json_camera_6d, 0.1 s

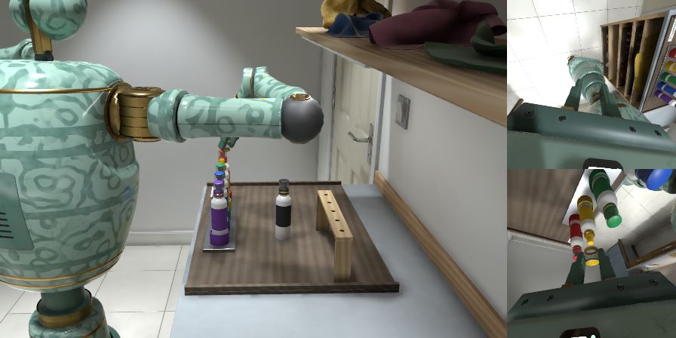R -73 -70 1280, -38 68 62, -69 23 -68, 24. L -589 -138 1405, 25 94 23, 91 -15 -39, 31. Base. Camera 570, 0 -95 -32
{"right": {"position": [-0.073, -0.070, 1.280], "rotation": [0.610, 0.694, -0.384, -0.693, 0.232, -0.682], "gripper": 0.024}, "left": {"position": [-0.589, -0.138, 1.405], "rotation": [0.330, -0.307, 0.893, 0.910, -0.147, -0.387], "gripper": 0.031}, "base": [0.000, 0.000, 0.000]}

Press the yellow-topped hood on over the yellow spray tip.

{"right": {"position": [-0.083, -0.067, 1.288], "rotation": [0.586, 0.704, -0.400, -0.719, 0.225, -0.657], "gripper": 0.000}, "left": {"position": [-0.589, -0.138, 1.405], "rotation": [0.330, -0.307, 0.893, 0.910, -0.148, -0.387], "gripper": 0.031}, "base": [0.000, 0.000, 0.000]}
